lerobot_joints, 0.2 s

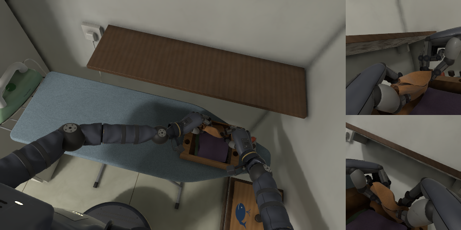R joints -54 94 25 93 21 24 75, 540 -431 978, 42 41 -81, 81 21 54, 0, tips 14 36 125, 23 49 125, 6 49 126, -10 43 56, -22 41 51. L joints 65 -19 -96 49 150 18 -53, 564 -367 955, 22 -71 -67, -69 37 -62, 0, tips 16 -39 123, 26 -53 126, 6 -53 124, -10 -43 56, -22 -42 51. Torso joints 721. Base. Camera 120 -253 1833, 47 5 -88, 22 -97 7
{"right_j1.pos": -53.9, "right_j2.pos": 93.8, "right_j3.pos": 25.3, "right_j4.pos": 93.4, "right_j5.pos": 21.1, "right_j6.pos": 23.5, "right_j7.pos": 75.2, "right_grip.pos": 0, "right_thumb_x.pos": 13.8, "right_thumb_y.pos": 35.7, "right_thumb_z.pos": 125.1, "right_index_x.pos": 22.7, "right_index_y.pos": 48.7, "right_index_z.pos": 125.2, "right_middle_x.pos": 6.2, "right_middle_y.pos": 49.3, "right_middle_z.pos": 126.2, "right_ring_x.pos": -10.0, "right_ring_y.pos": 42.8, "right_ring_z.pos": 55.9, "right_little_x.pos": -21.8, "right_little_y.pos": 41.5, "right_little_z.pos": 50.7, "left_j1.pos": 65.1, "left_j2.pos": -19.0, "left_j3.pos": -95.6, "left_j4.pos": 49.1, "left_j5.pos": 150.2, "left_j6.pos": 18.5, "left_j7.pos": -52.6, "left_grip.pos": 0, "left_thumb_x.pos": 16.4, "left_thumb_y.pos": -38.8, "left_thumb_z.pos": 123.4, "left_index_x.pos": 26.3, "left_index_y.pos": -53.5, "left_index_z.pos": 125.5, "left_middle_x.pos": 6.1, "left_middle_y.pos": -52.5, "left_middle_z.pos": 124.1, "left_ring_x.pos": -10.1, "left_ring_y.pos": -42.8, "left_ring_z.pos": 55.7, "left_little_x.pos": -22.0, "left_little_y.pos": -42.0, "left_little_z.pos": 51.0, "t1.pos": 721.0, "forward.pos": 0.0, "left.pos": 0.0, "turn_left.pos": 0.0}

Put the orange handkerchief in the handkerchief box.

{"right_j1.pos": -56.4, "right_j2.pos": 92.3, "right_j3.pos": 26.6, "right_j4.pos": 94.3, "right_j5.pos": 25.2, "right_j6.pos": 24.0, "right_j7.pos": 68.8, "right_grip.pos": 0, "right_thumb_x.pos": 18.2, "right_thumb_y.pos": 68.1, "right_thumb_z.pos": 110.3, "right_index_x.pos": 19.0, "right_index_y.pos": 33.8, "right_index_z.pos": 118.2, "right_middle_x.pos": 4.4, "right_middle_y.pos": 33.8, "right_middle_z.pos": 117.3, "right_ring_x.pos": -10.1, "right_ring_y.pos": 43.0, "right_ring_z.pos": 55.9, "right_little_x.pos": -21.4, "right_little_y.pos": 41.5, "right_little_z.pos": 50.6, "left_j1.pos": 63.1, "left_j2.pos": -18.7, "left_j3.pos": -94.8, "left_j4.pos": 50.1, "left_j5.pos": 146.8, "left_j6.pos": 20.0, "left_j7.pos": -52.7, "left_grip.pos": 0, "left_thumb_x.pos": 18.2, "left_thumb_y.pos": -64.1, "left_thumb_z.pos": 111.7, "left_index_x.pos": 20.7, "left_index_y.pos": -39.1, "left_index_z.pos": 119.2, "left_middle_x.pos": 5.5, "left_middle_y.pos": -42.3, "left_middle_z.pos": 118.7, "left_ring_x.pos": -10.2, "left_ring_y.pos": -43.0, "left_ring_z.pos": 55.3, "left_little_x.pos": -21.6, "left_little_y.pos": -42.0, "left_little_z.pos": 51.0, "t1.pos": 722.8, "forward.pos": 0.0, "left.pos": 0.0, "turn_left.pos": 0.0}
